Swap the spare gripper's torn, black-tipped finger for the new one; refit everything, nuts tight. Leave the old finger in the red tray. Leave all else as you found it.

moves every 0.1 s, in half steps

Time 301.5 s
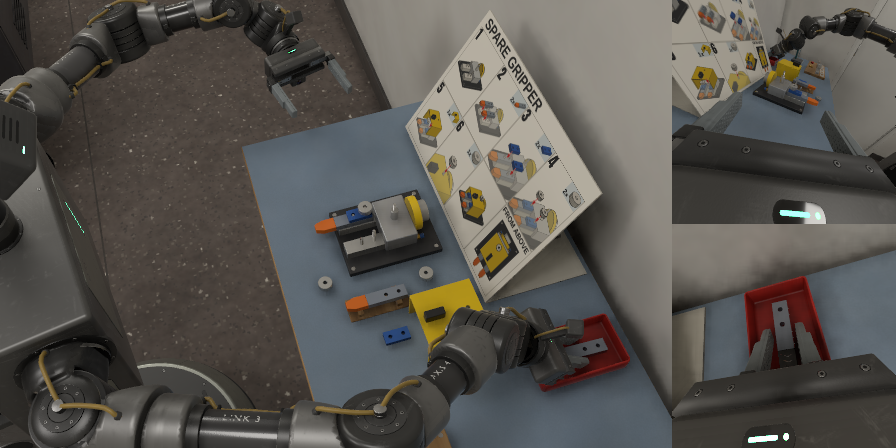C557 R588793378571567519526500403032e505720319 L483767496551512415415495448110e383755535

R498440502
R489400504
R472386508
R434402521
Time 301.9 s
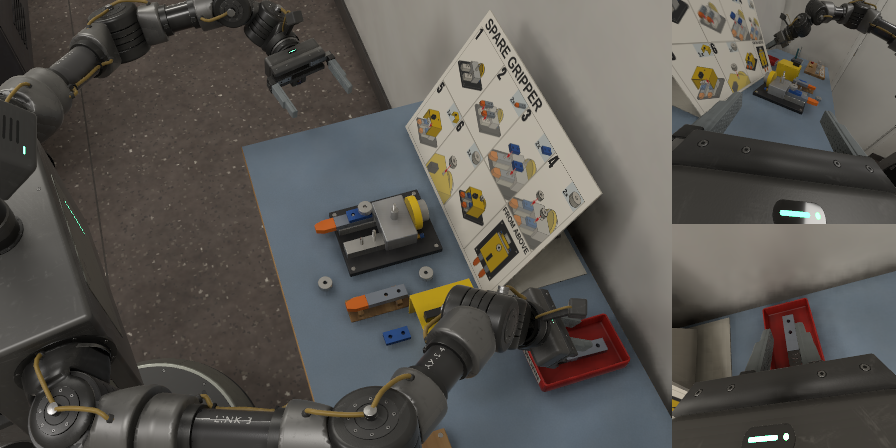C557 R585775379571567519526501403032e503712316 L483767496551512415415495448110e383755535

R394440535500498502504e486444491
R370474544e488454499
R363492546
R359500547498500502500
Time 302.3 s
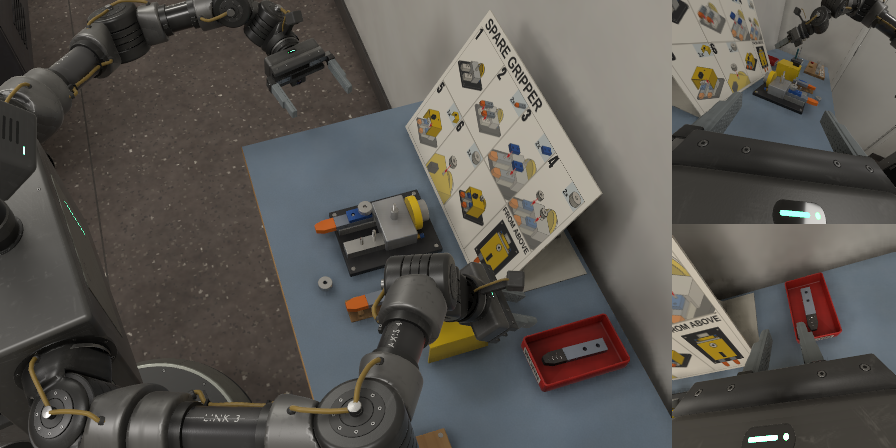C557 R561770387571568520527501404036e501703315 L483767496551512415415495448110e383755535

R359504547
R359502547500498502500e492456574
R358500549500498502500e481434600
R357500549e462410629
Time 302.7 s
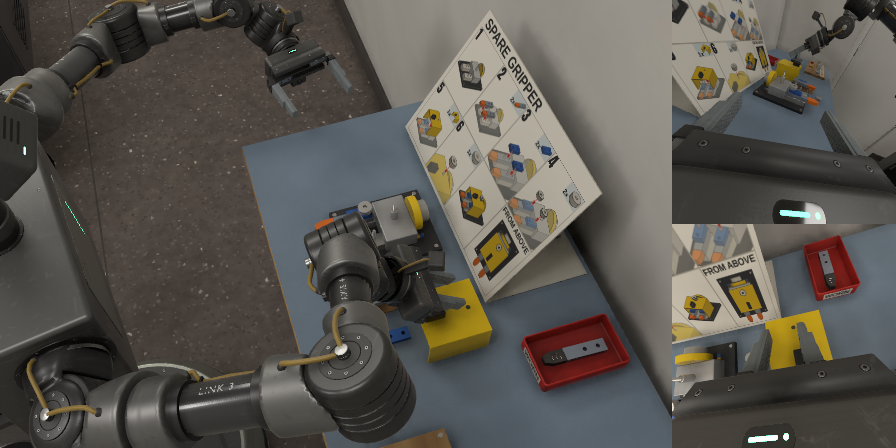C557 R534770396570568521528501404036e499694328 L483767495551512415415495448110e383755535

R357506547497500503503e445408652
R366526543e436430664
R384548536e434462666
R424564522500500502495e457504632
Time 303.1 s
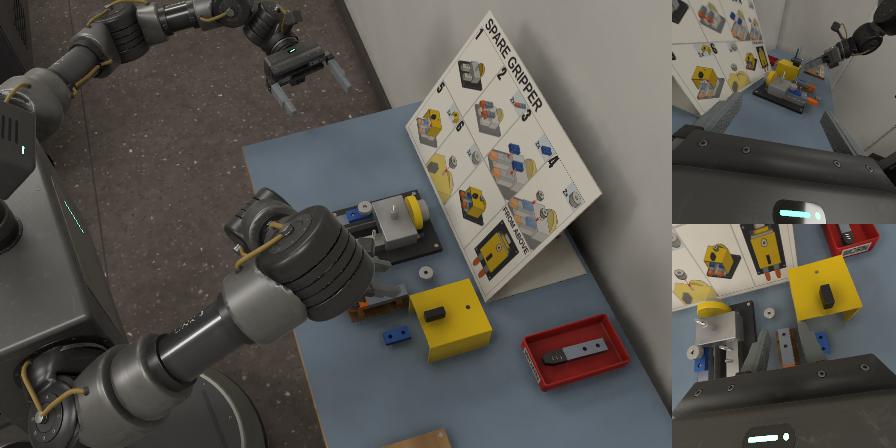C557 R510776404570569520528500404039e488681358 L483767496551512415415495448110e383755535

R463564509e484530583
R492544500e503532533
R498522498500500502506
hold
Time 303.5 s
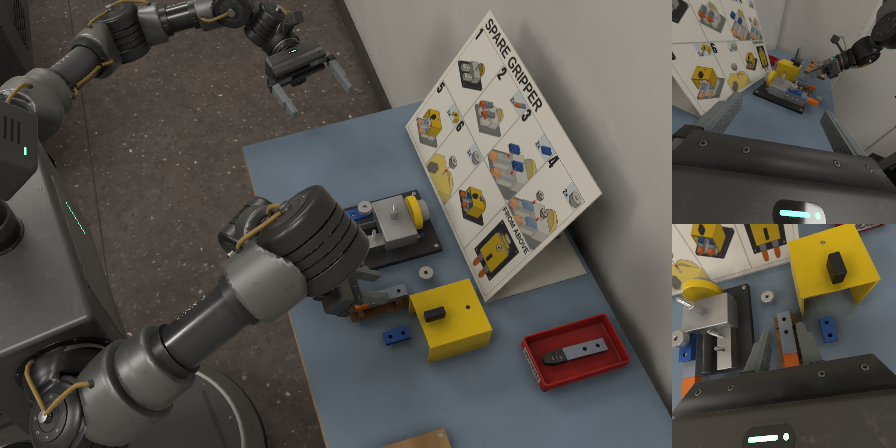C557 R508783404569569520528501404034e487685368 L484767495551512415415495448110e383755535

hold
hold
hold
hold
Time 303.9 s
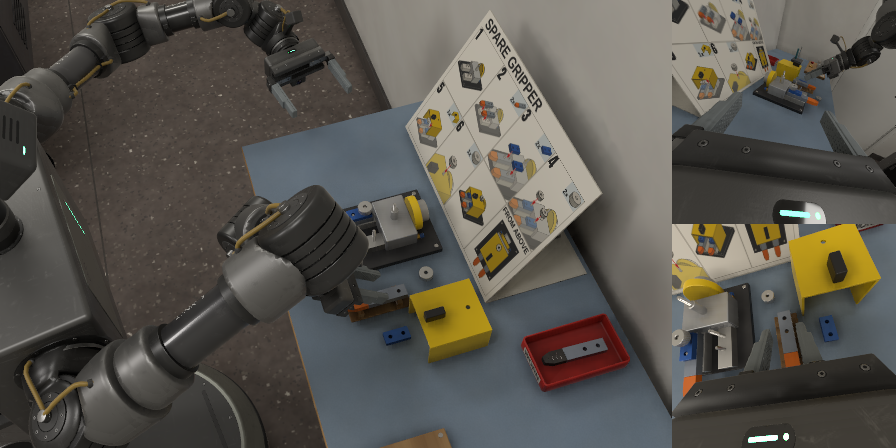C557 R507783404569569520528501404034e487685368 L483767496551512415415495448110e383755535

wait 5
R500500498
hold
hold
hold
R500518498
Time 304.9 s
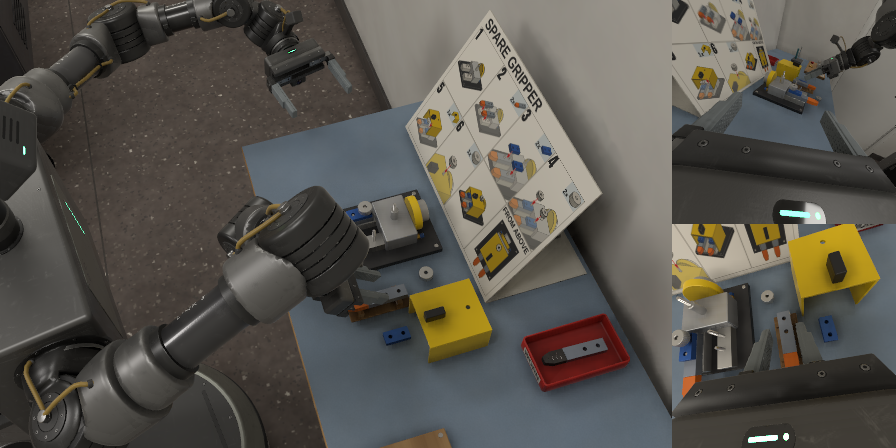C557 R508783404569569520528501404034e487685368 L483767496551512415415495448110e383755535

R498534498
R498542498498498500500
R500534500
R500520500
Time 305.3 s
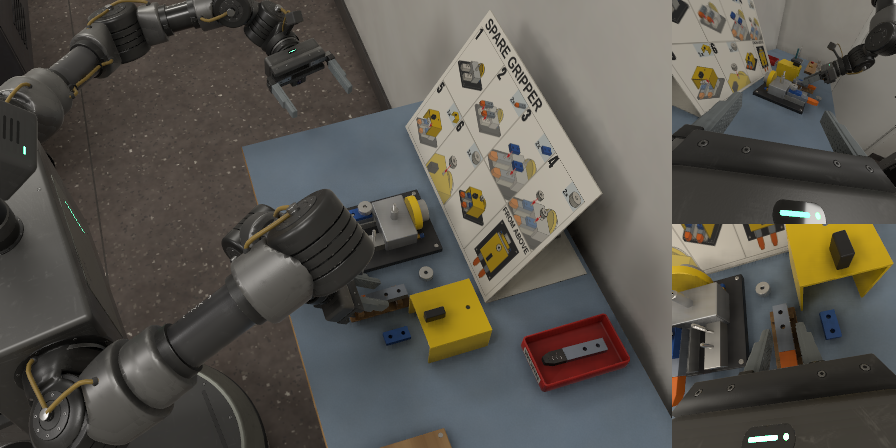C557 R508790404569569520528500404034e488691371 L483767496551512415415495448110e383755535

hold
hold
R500500500500500500466
R500500500
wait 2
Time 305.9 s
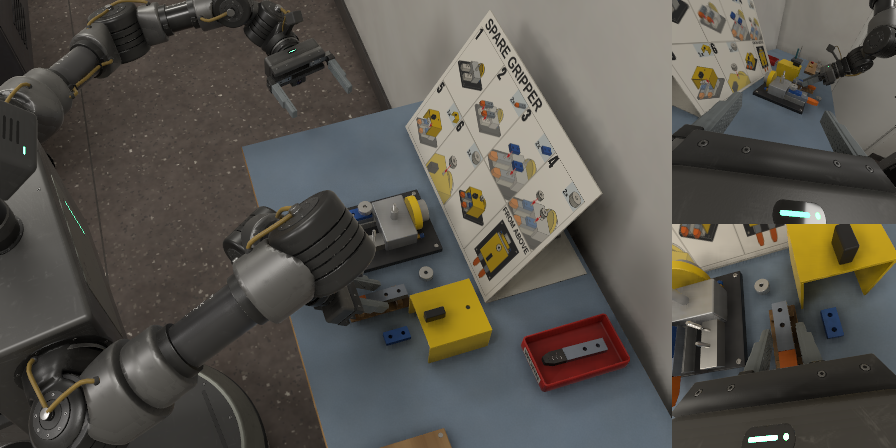C557 R508791404569569520529500404034e489692371 L483767496551512415415495448110e383755535

hold
hold
hold
hold
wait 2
